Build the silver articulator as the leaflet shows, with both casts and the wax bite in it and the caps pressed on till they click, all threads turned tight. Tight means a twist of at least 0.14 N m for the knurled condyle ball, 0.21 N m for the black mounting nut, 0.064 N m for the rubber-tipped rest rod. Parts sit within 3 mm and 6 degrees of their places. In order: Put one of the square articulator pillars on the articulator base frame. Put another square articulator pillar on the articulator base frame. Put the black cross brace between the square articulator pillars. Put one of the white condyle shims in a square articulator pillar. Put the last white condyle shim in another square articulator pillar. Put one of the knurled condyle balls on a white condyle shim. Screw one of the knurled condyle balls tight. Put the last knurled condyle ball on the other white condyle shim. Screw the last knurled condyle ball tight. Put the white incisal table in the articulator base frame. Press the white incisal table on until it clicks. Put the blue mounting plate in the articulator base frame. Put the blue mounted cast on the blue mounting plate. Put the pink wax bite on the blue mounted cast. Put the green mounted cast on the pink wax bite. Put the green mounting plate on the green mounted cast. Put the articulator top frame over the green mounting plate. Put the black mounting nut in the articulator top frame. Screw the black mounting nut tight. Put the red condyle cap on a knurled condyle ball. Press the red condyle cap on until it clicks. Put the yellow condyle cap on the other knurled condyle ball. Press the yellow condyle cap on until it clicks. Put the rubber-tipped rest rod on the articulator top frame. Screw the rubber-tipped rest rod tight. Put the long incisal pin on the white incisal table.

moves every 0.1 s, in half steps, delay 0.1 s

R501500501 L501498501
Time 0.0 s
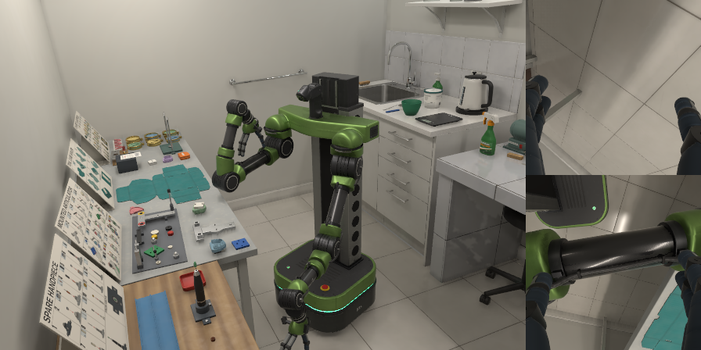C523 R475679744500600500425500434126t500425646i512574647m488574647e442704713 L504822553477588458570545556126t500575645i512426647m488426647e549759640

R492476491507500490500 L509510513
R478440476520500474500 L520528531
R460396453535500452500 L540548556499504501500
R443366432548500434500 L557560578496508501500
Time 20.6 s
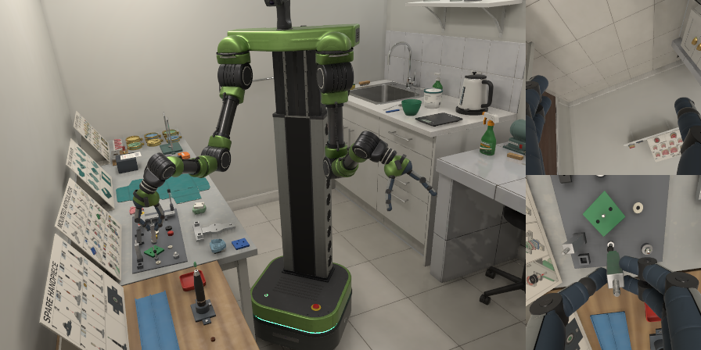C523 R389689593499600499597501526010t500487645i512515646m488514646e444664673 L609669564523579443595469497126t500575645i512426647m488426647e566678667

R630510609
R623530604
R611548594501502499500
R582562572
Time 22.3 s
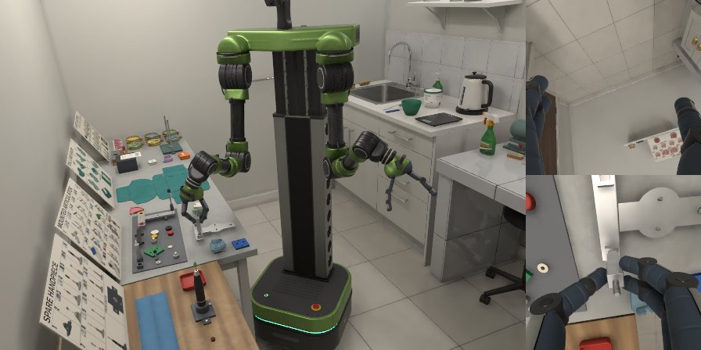C523 R419703619504600501597496526010t500487645i512515646m488514646e459676700 L608669564523579443595469497126t500575645i512426647m488426647e566678667

R500512503
R500512503
R501512501
R501512501
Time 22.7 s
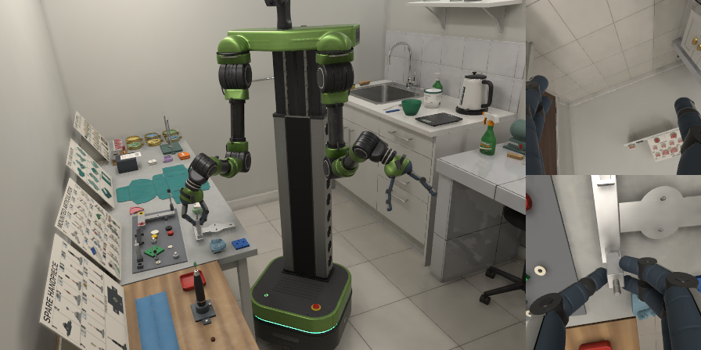C523 R419705619504600501597495526010t500487645i512515646m488514646e460676700 L609669564523579443595469497126t500575645i512426647m488426647e566678667

hold
R500504503
hold
hold
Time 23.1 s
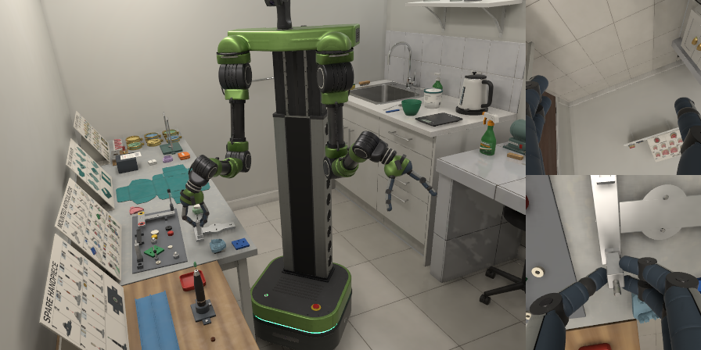C523 R419706618504600501597496526010t500487645i512515646m488514646e460676701 L609669564523579443595469497126t500575645i512426647m488426647e566678667

Rt500505498i500495498m500495498
R500498503t500500501i500499500m500500501
Rt500498500i500502500m500502500
R501492501t500497500i500503500m500503500
R501474501t500497499i500504499m500504499
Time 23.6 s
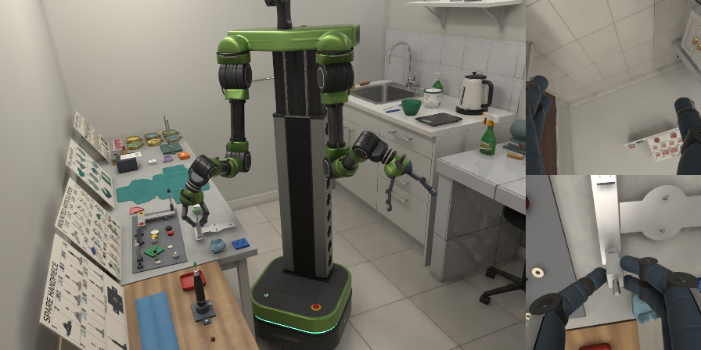C523 R419706619504600501597495526014t500485645i512516647m488516647e460676701 L609669564523579443595469497126t500575645i512426647m488426647e566678667

R497452500t500494500i500505500m500505500
R481432491499502501500i500503500m500503500
R458424478500504503500
R427438459t500498500m500501500
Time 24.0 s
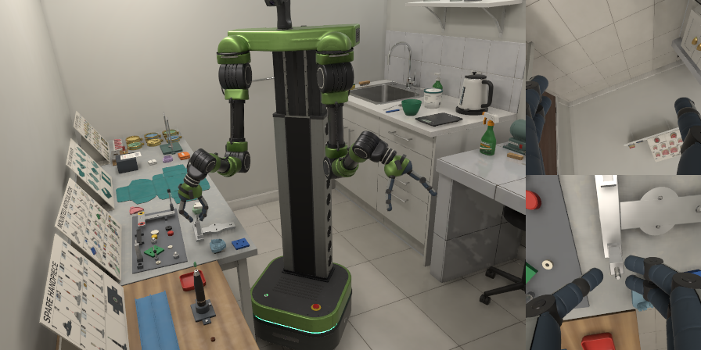C523 R417697617504600500597496525023t500480645i512520646m488520646e458675696 L609669564523579443595469497126t500575645i512426647m488426647e566678667

R396458440501506501500
R377478431501506501500
R369486428500506503500
R366492428498506504500
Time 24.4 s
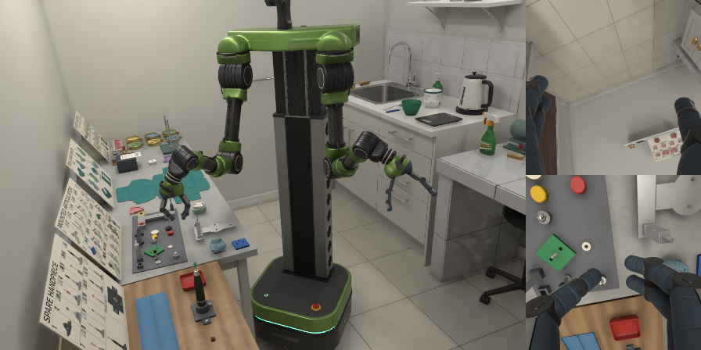C523 R398691606503600502598496522025t500479645i512520646m488521646e448668681 L608669564523579443595469497126t500575645i512426647m488426647e566678667

R366496428
R370502429498506504500
R380508434498506504500
R405518446
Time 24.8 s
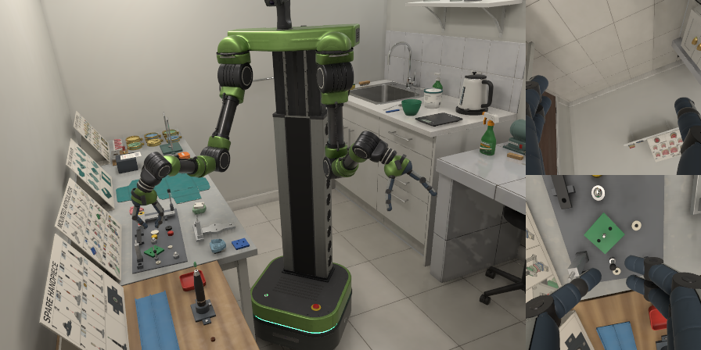C523 R376692593502600502598498518025t500479645i512520646m488521646e435657667 L608669564523579443595469497126t500575645i512426647m488426647e566678667

R431524463497504506500
R463522480
R482512492
R496504498
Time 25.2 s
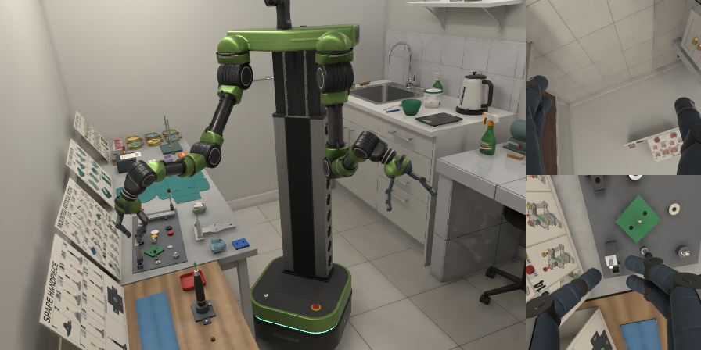C523 R367695588500600501599499517025t500479645i512520646m488521646e430652663 L608669564523579443595469497126t500575645i512426647m488426647e566678667

hold
hold
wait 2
R501506501500490500500
R500516500500482500500
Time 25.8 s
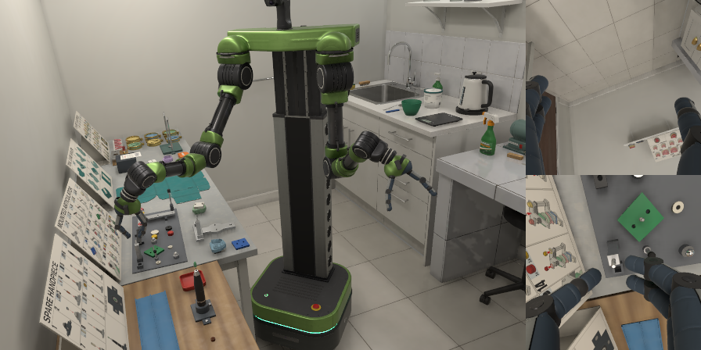C523 R366695588500600500599500517025t500479645i512520646m488521646e430652663 L608669564523579443595469497126t500575645i512426647m488426647e566678667

R500532500
R500546503
R500554503
R500552503
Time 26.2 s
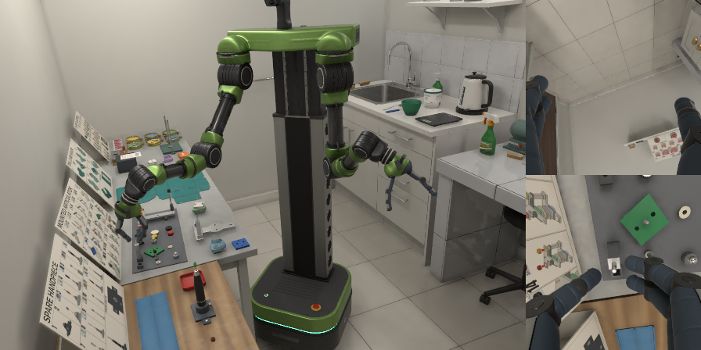C523 R366701588500600501597500524025t500479645i512520646m488521646e431653664 L608669564523579443595469497126t500575645i512426647m488426647e566678667

R501540501
R501526501
hold
hold
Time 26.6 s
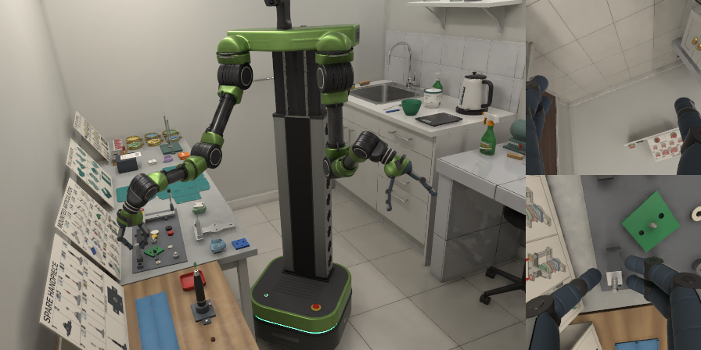C523 R366708588500600501597500524025t500479645i512520646m488521646e431653664 L608669564523579443595469497126t500575645i512426647m488426647e566678667

hold
hold
Rt500505500i500495500m500495500
hold
hold
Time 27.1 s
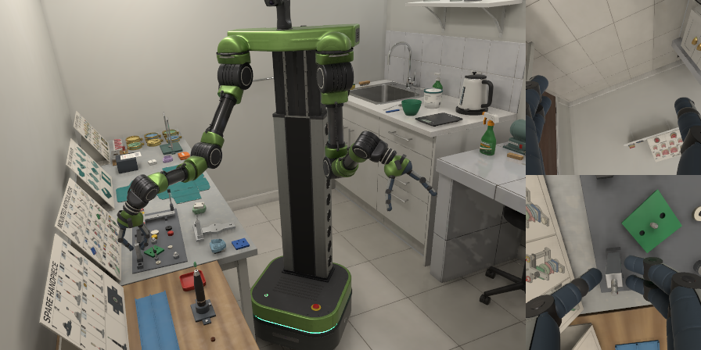C523 R366708588500600501597500524019t500482645i512517646m488518647e431653664 L608669564523579443595469497126t500575645i512426647m488426647e566678667

Rt500505500i500495500m500495500
Rt500505500i500495500m500495500
Rt500505500m500495500
Rt500502499i500499499m500499499
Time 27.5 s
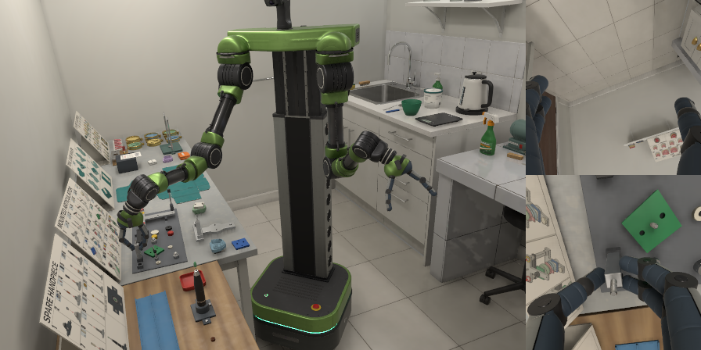C523 R366708588500600501597500524012t500485646i512514647m488514647e431653664 L608669564523579443595469497126t500575645i512426647m488426647e566678667

Rt500506497i500496498m500496498
Rt500509496i500493497m500493497
Rt500510496i500491497m500492497
Rm500492497
Ri500491497
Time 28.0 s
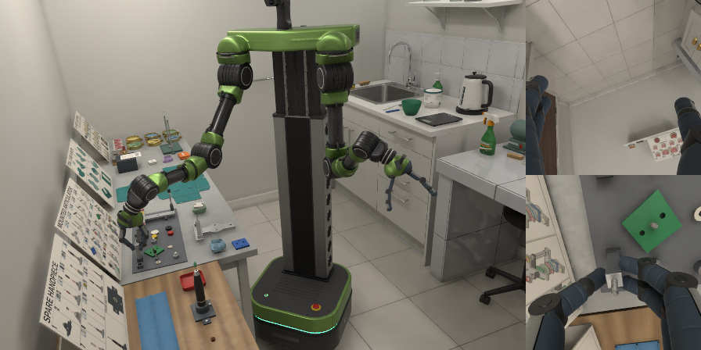C523 R366708588500600501597500524010t500486645i512514646m488513646e431653664 L608669564523579443595469497126t500575645i512426647m488426647e566678667

hold
Rt500510496
Rt500506498i500494498m500496499
hold
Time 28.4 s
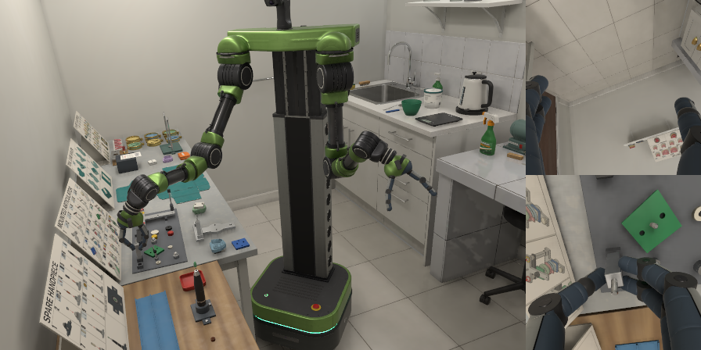C523 R366708588500600501597500524010t500487645i512514646m488513646e431653664 L608669564523579443595469497126t500575645i512426647m488426647e566678667

R501494501
R503472506
R509450513
R535442541
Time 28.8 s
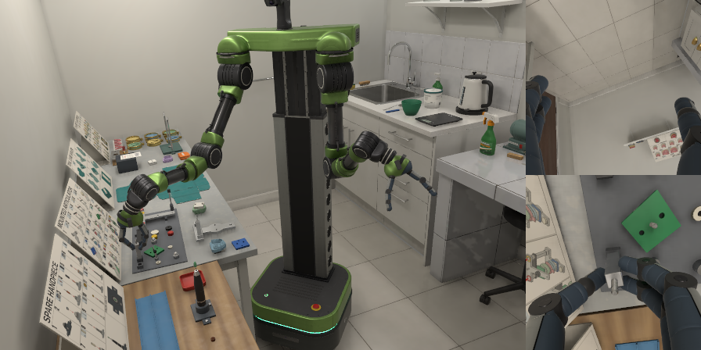C523 R367706588500600500597500524010t500486645i512514647m488513646e431654665 L608669564523579443595469497126t500575645i512426647m488426647e566678667

R562448573
R588464601
R600474618t500508497i500492497m500494498
R605484626t500509497
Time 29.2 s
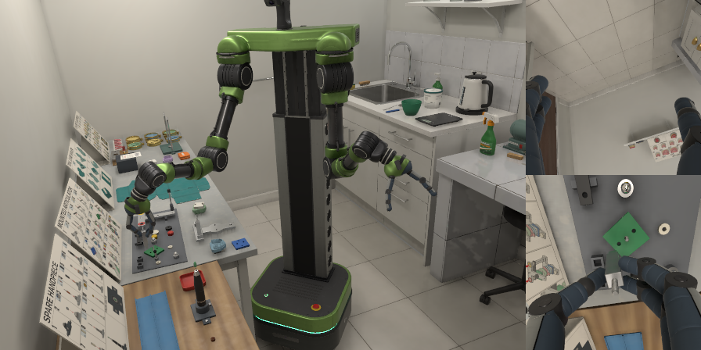C523 R377698600499600500597501524010t500486645i512514647m488513646e440665678 L608669564524579443595469497126t500575645i512426647m488426647e566678667

R608490629t500510496i500491496m500493497
R609496628501498499500
R609500628i500489496m500496499
R605506626i500488496m500498500
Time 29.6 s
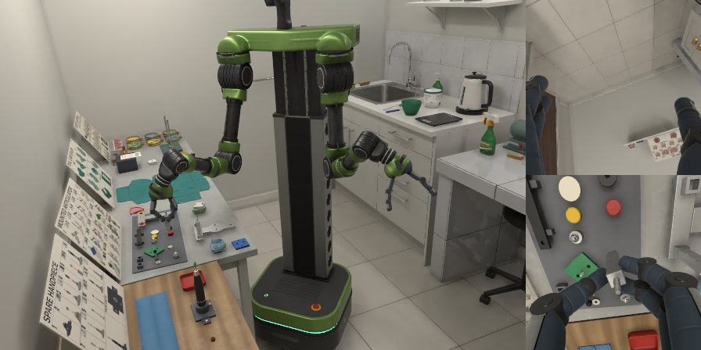C523 R395696621499600499597501525007t500488644i512514646m488509645e454675697 L608669564523579443595469497126t500575645i512426647m488426647e566678667

R598510619
R579520595
R559526571
R535524541
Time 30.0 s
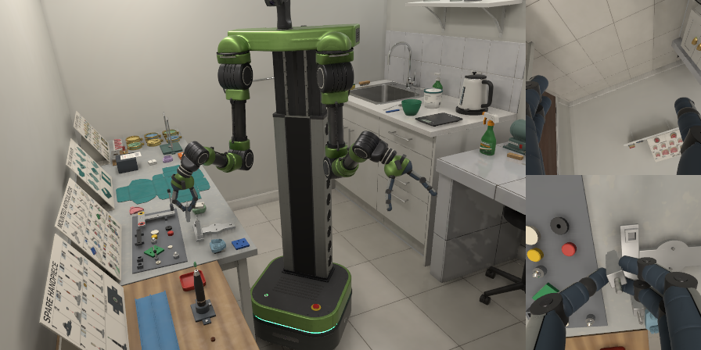C523 R410698639499600500597501525007t500488644i512514647m488509645e464678716 L609669564523579443595469497126t500575645i512426647m488426647e566678667

Rt500505498i500490496m500501500
hold
hold
hold
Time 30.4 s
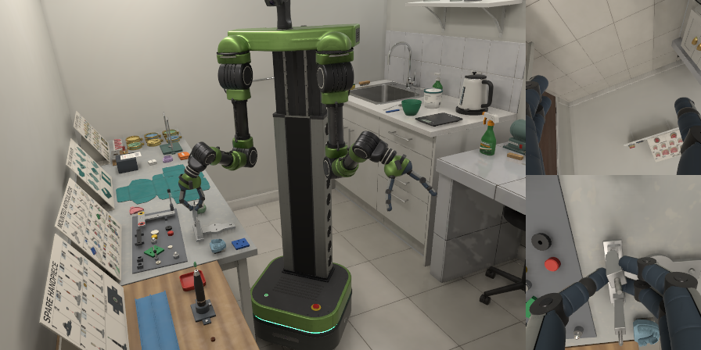C523 R413701643500600500597500525007t500488645i512514647m488510645e466678719 L608669564523579443595469497126t500575645i512426647m488426647e566678667

hold
R499498501500516494500
R496500501502542487500
R494502500503552486500
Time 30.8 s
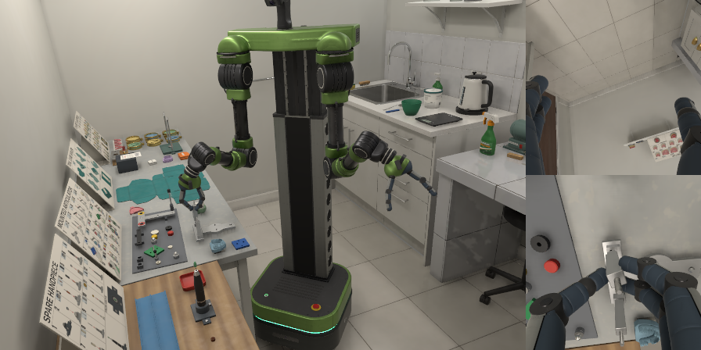C523 R413701643503600500599497517007t500488645i512514647m488510645e465678717 L609669564523579443595469497126t500575645i512426647m488426647e566678667

R494504500503538489500
R499506501
R500508503
R503510503
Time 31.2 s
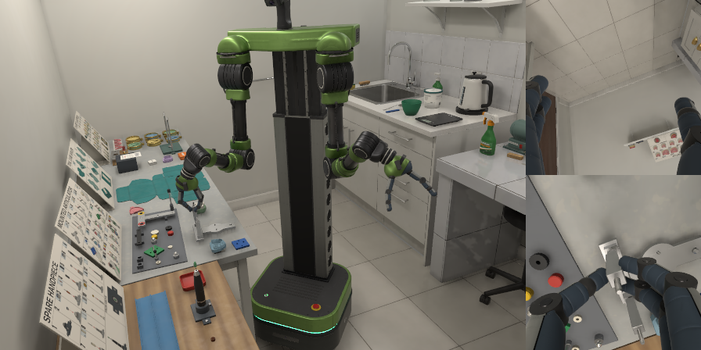C523 R413702643508600501600492500007t500488645i512514647m488510645e463678713 L608669564523579443595469497126t500575645i512426647m488426647e566678667

R501512501
R500512500
R500514500
R500514503
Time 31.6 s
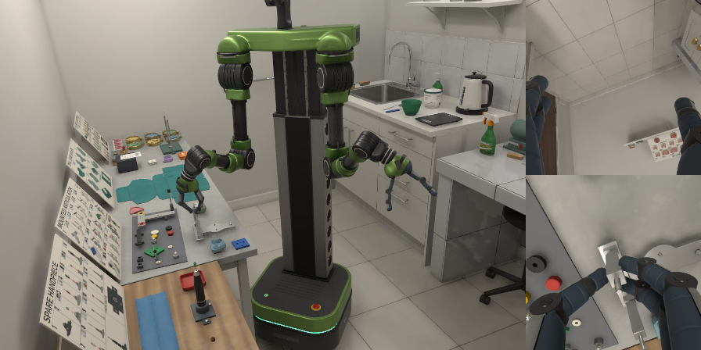C523 R413704642508600501600492500007t500488645i512514647m488510645e463678713 L609669564523579443595469497126t500575645i512426647m488426647e566678667

R500512503
R500510503
hold
hold
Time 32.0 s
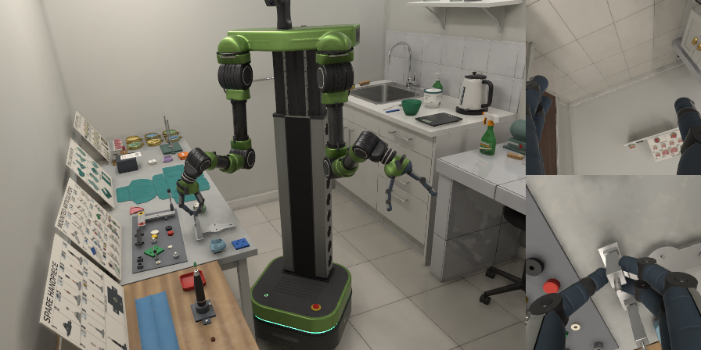C523 R413706643508600501600492500007t500488645i512514647m488510645e464678714 L609669564523579443595469497126t500575645i512426647m488426647e566678667

Rt500506498i500489495
Ri500488495m500499500
Rt500508497
Rt500506498i500490497
Rt500502499i500497499
R501498501t500499500i500501500m500501500
Rt500498500i500502500m500503500
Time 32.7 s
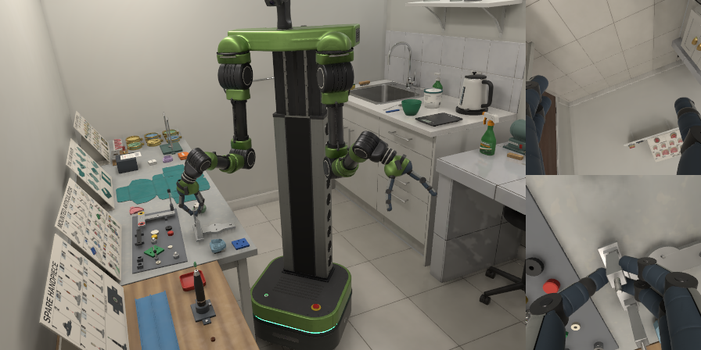C523 R413706643508600501600492500008t500487645i512515647m488510645e464678714 L609669564523579443595469497126t500575645i512426647m488426647e566678667

R500492503t500496500i500503500m500504500
R500474503t500495500i500504500m500505500
R499452501t500492501i500506500m500509501
R487426498499498501500m500508501
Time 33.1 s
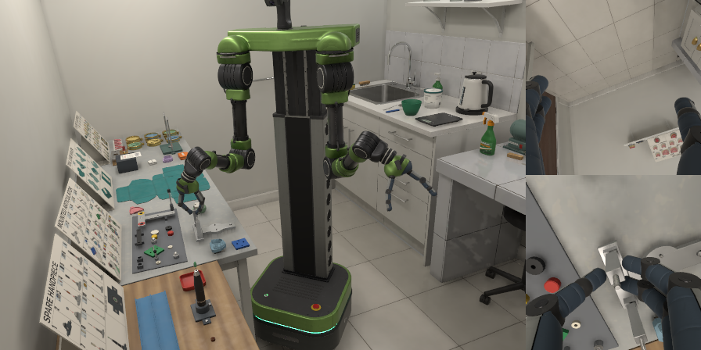C523 R413703643507600501600493500018t500482645i512519647m488515646e463678713 L608669564523579443595469497126t500575645i512426647m488426647e566678667

R469414493499494501500i500503500
R431424481500490503500t500498500m500504501
R397448470500486503500
R371474463498484504500t500499500
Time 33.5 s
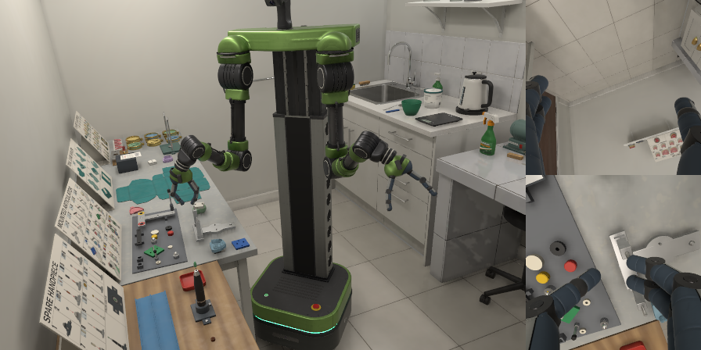C523 R403690640506600501600494505027t500478645i512522647m488521647e457677704 L609669564523579443595469497126t500575645i512426647m488426647e566678667

R362494461498484504500
R362510461500484506500
R363524463500484506500
R366540463497484506500
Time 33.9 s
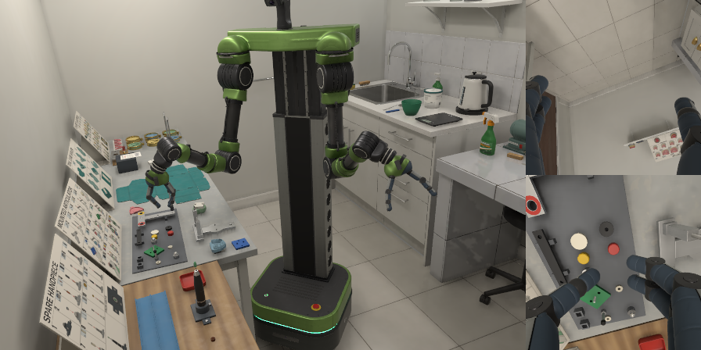C523 R380691633504600502599495515028t500477645i512522647m488522647e445672694 L608669564523579443595469497126t500575645i512426647m488426647e566678667

R373556465497484506500
R391578470497486506500
R415592475497488506500
R445592485497490506500
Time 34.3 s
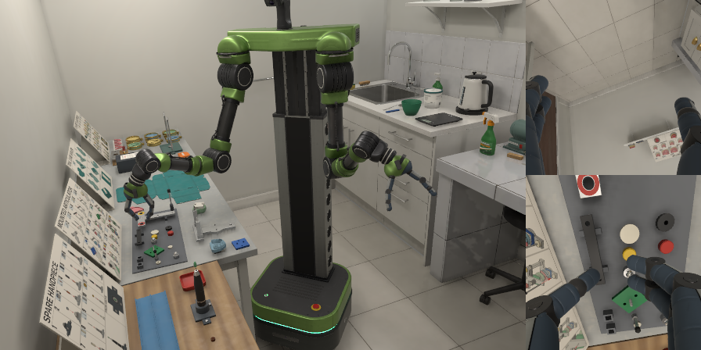C523 R360703627502600501597497523028t500477645i512522647m488522647e436668689 L608669564523579443595469497126t500575645i512426647m488426647e566678667

R472580493
R490554498
hold
R501510501
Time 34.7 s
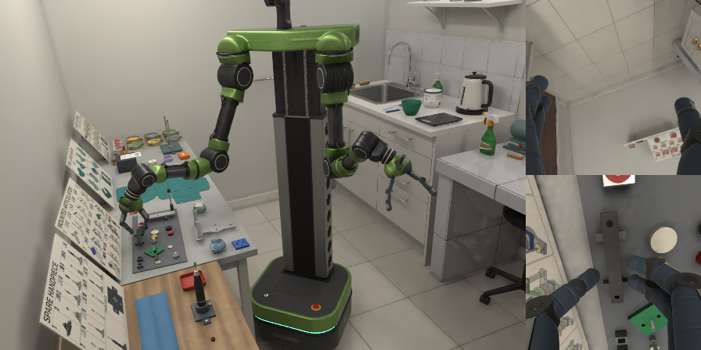C523 R356713626501600501597499526028t500477645i512522647m488522647e435668689 L608669564523579443595469497126t500575645i512426647m488426647e566678667

hold
hold
hold
R503506500
R503514500499500501500
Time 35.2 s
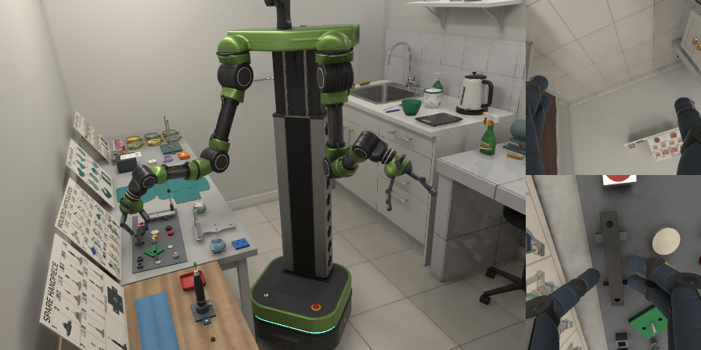C523 R356714626501600500597499526028t500477645i512522647m488522647e435668689 L608669564523579443595469497126t500575645i512426647m488426647e566678667

R504524502
R504528502
R501524501
R501516501
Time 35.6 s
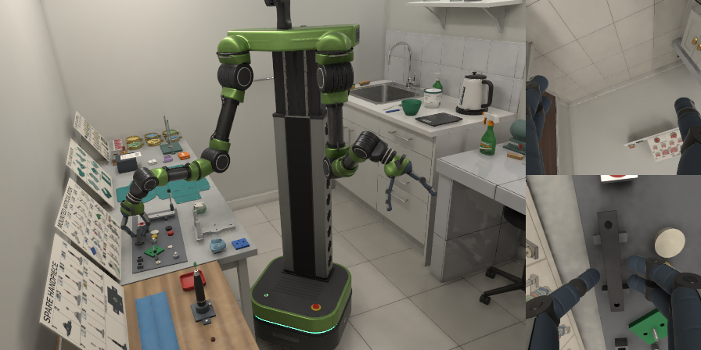C523 R357718626500600500597500526028t500477645i512522647m488522647e436669690 L608669564523579443595469497126t500575645i512426647m488426647e566678667

R501508501
hold
hold
hold
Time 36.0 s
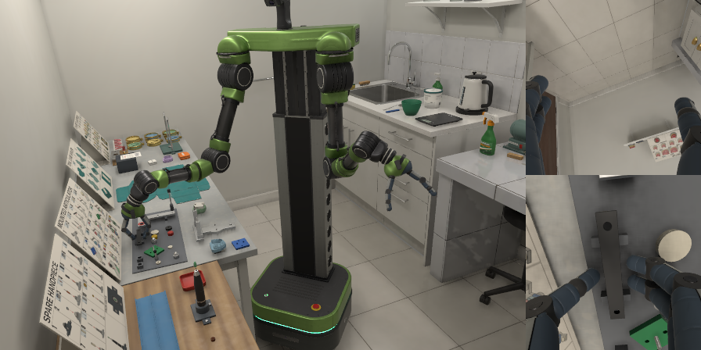C523 R357720626500600500597500526028t500477645i512522647m488522647e436669690 L608669564523579443595469497126t500575645i512426647m488426647e566678667

Rt500504500i500495500m500495500
Rt500505500i500494500m500494500
Rt500505500
Rt500505500i500494500m500494500
Rt500505500i500494500m500494500
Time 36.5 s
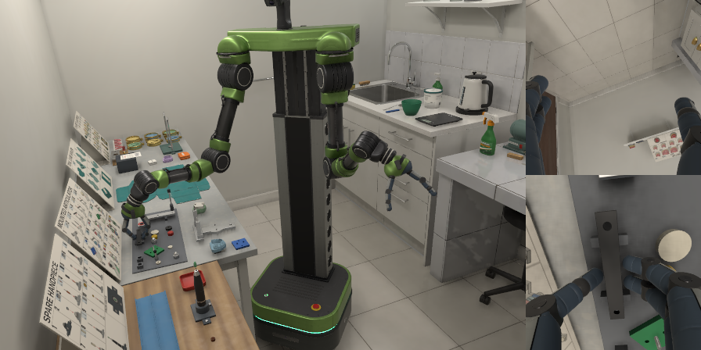C523 R357720626500600500597500526018t500482645i512517647m488517647e436669690 L608669564523579443595469497126t500575645i512426647m488426647e566678667

Rt500501500i500494500m500494500
Rt500503499i500497499m500497499
Rt500508497i500495497m500495497
Rt500513495i500493496m500493496
hold
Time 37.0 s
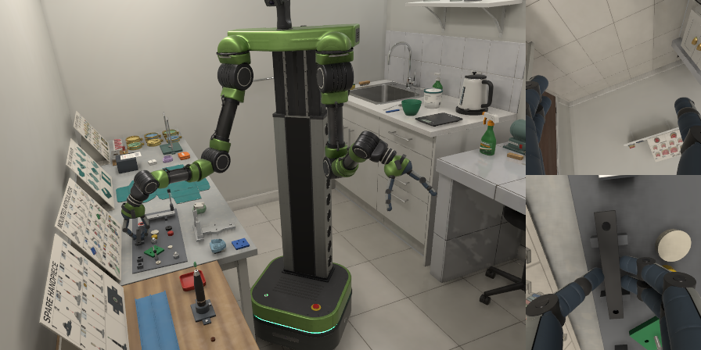C523 R357720626500600500597500526014t500483646i512514647m488514647e436669690 L608669564523579443595469497126t500575645i512426647m488426647e566678667

Ri500491497m500491497
hold
hold
R504474502
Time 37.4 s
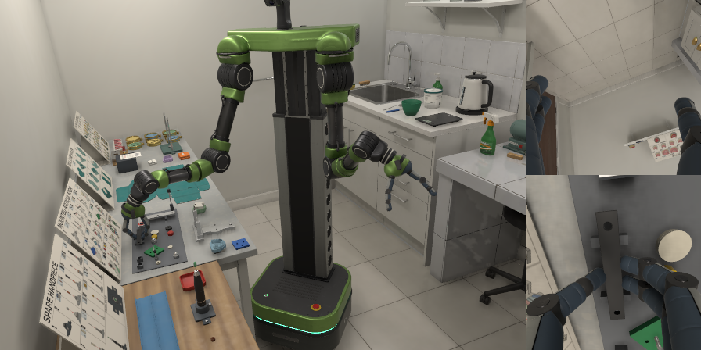C523 R357720626500600500597500526013t500484645i512515647m488515647e436669690 L608669564523579443595469497126t500575645i512426647m488426647e566678667

R510448502
R532422503
R559412505
R592414508
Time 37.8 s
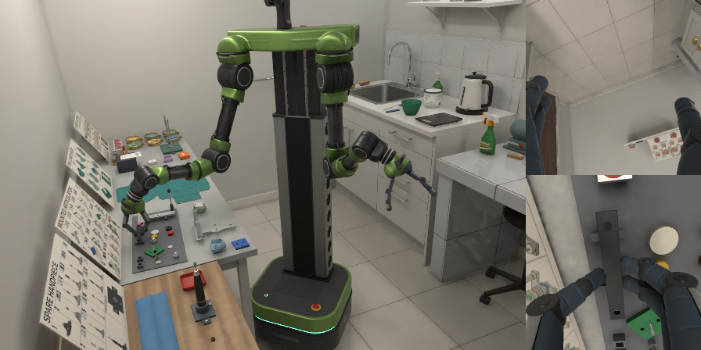C523 R359711626500600500597500526013t500484645i512515647m488514647e438670691 L608669564524579443595469497126t500575645i512426647m488426647e566678667

R614420512
R632434514
R641448515
R647460515501502499500
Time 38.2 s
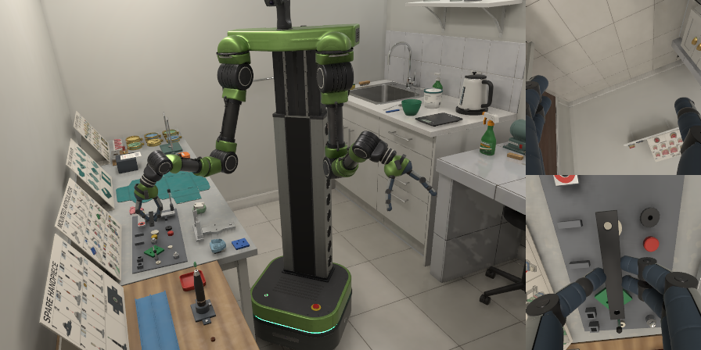C523 R379698627499600499597501526013t500484645i512515647m488514647e448674696 L608669564524579443595469497126t500575645i512426647m488426647e566678667

R649470515
R647480515
R638490514
R611506512
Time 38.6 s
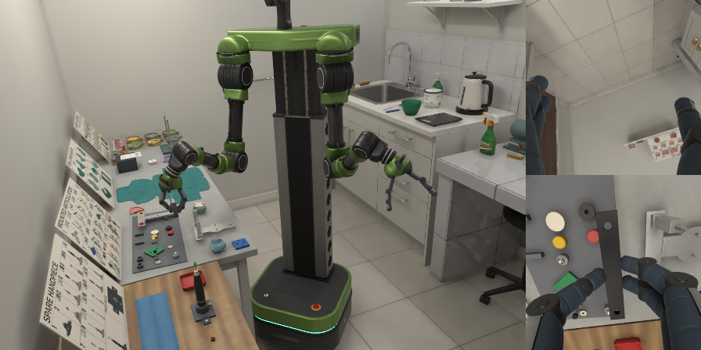C523 R403693629499600500597501525013t500484645i512515647m488514647e458677703 L609669564524579443595469497126t500575645i512426647m488426647e566678667

R582518509
R546520506
hold
R507504502
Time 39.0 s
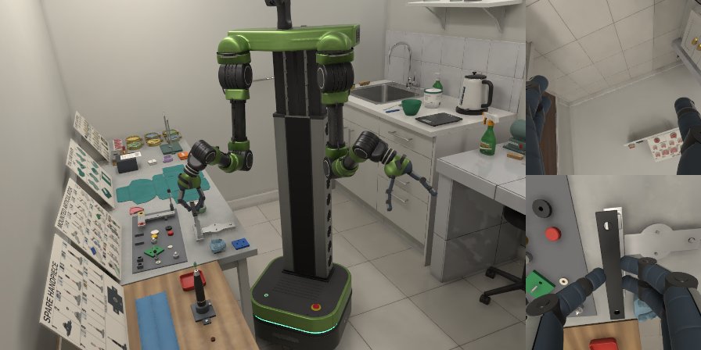C523 R416696631499600500597501525013t500484645i512515647m488514647e462677708 L609669564523579443595469497126t500575645i512426647m488426647e566678667

hold
hold
hold
R500500503
R501504501499500501500
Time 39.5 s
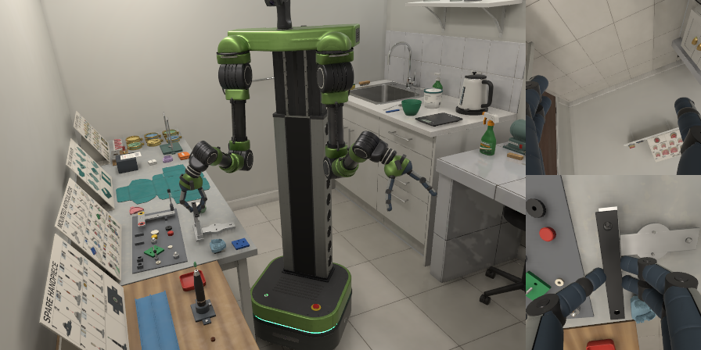C523 R417696631500600500597500525013t500484645i512515647m488514647e462677708 L609669564523579443595469497126t500575645i512426647m488426647e566678667

R501508501500500503500
R501510501
R501512501
R500512503
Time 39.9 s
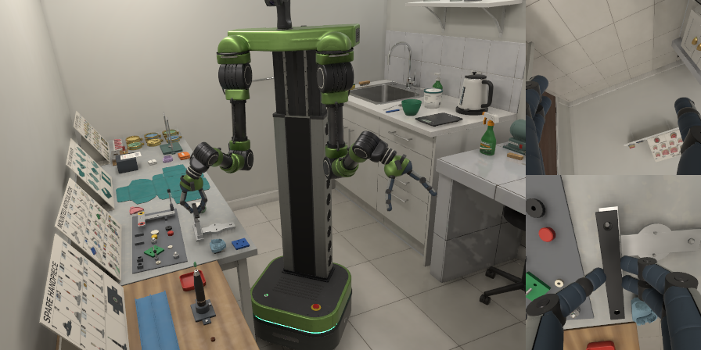C523 R417698631499600500597501525013t500484645i512515647m488514647e462678709 L609669564523579443595469497126t500575645i512426647m488426647e566678667

R500514503
R500514503
R500514503
R500512503
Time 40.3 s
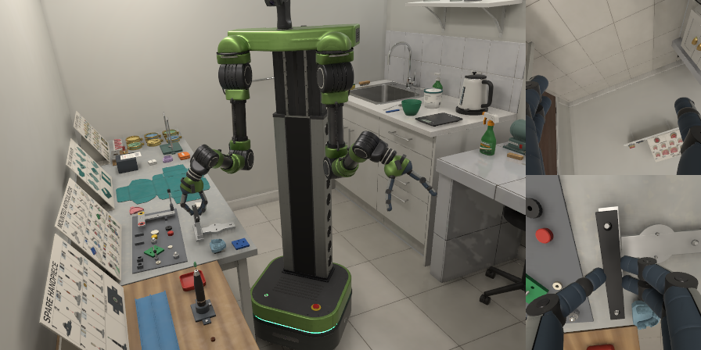C523 R417700631499600500597501525013t500484645i512515647m488514647e462678710 L609669564523579443595469497126t500575645i512426647m488426647e566678667

R501512501
R501512501
R500510500
hold
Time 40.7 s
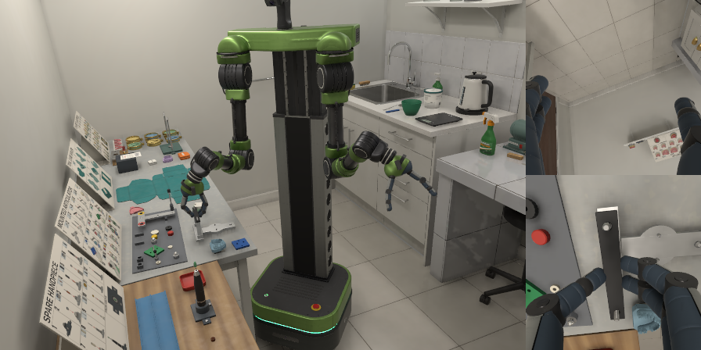C523 R417702631499600500597501525013t500484645i512515647m488514647e463678710 L609669564523579443595469497126t500575645i512426647m488426647e566678667

hold
R500502503
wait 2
Rt500505498i500495498m500495498
R500500503t500500501i500499500m500499500
R500498503t500498500i500502500m500502500
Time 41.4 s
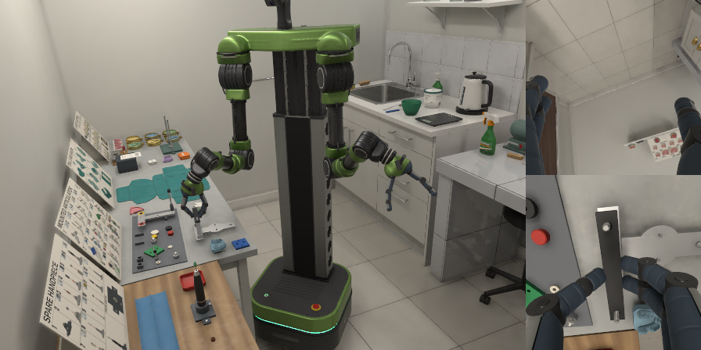C523 R417702631499600500597501525014t500484645i512515647m488514647e463678710 L609669564523579443595469497126t500575645i512426647m488426647e566678667

R500496503t500498500i500503500m500503500
R501484501t500497499i500504500m500504500
R501472501
R501472501i500503500m500503500
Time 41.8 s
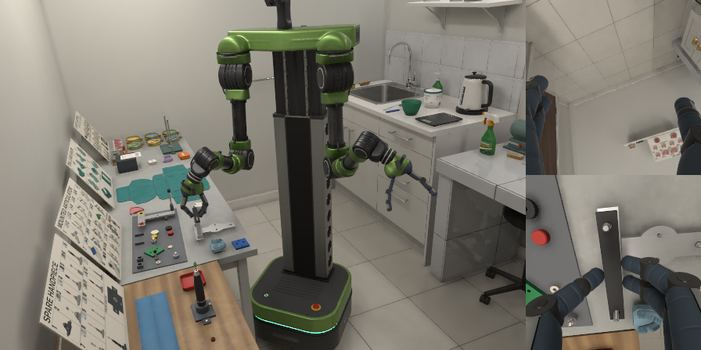C523 R417701631499600500597501525020t500481645i512518647m488518647e462678710 L608669564523579443595469497126t500575645i512426647m488426647e566678667

Rt500499500
R500494503
hold
hold
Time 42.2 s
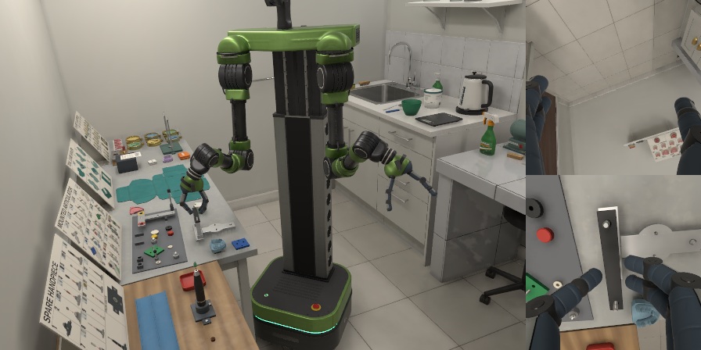C523 R417698631499600500597501525023t500480645i512520647m488520647e462678709 L609669564523579443595469497126t500575645i512426647m488426647e566678667

hold
hold
R499500501
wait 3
R492484488t500502501i500497500m500497500
R481470471t500502499i500497499m500497499
R461464443499502499500t500502500i500497500m500497500
